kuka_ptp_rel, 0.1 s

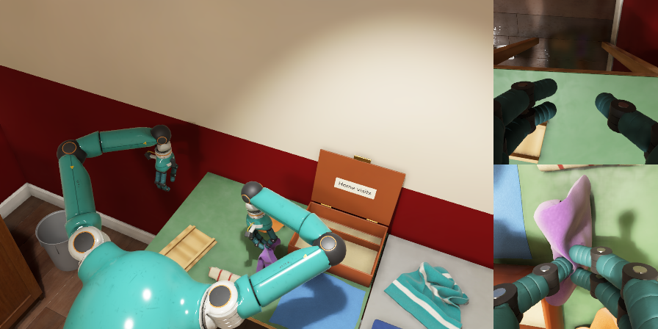R joints 132 76 -79 122 107 -101 -14, 430 -209 120, 0 -20 -98, 0 98 -20, 0, tips 0 -12 145, 12 3 146, -12 2 146. L joints 148 78 -102 101 -66 87 49, 524 236 146, 1 0 -100, 100 0 1, 34, tips 0 26 146, 12 -24 147, -12 -25 147. Torso joints 298. Base. Camera -461 -559 1336, 68 32 -66, 43 -90 0

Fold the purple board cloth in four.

R: PTP_REL {A1 -0.40, A2 -4.10, A3 -1.12, A4 -1.08, A5 -1.16, A6 -0.59, A7 2.63}
L: PTP_REL {A1 -0.02, A2 -0.03, A3 -0.01, A4 -0.05, A5 0.00, A6 -0.01, A7 -0.03}
L: GRIP(33.7)
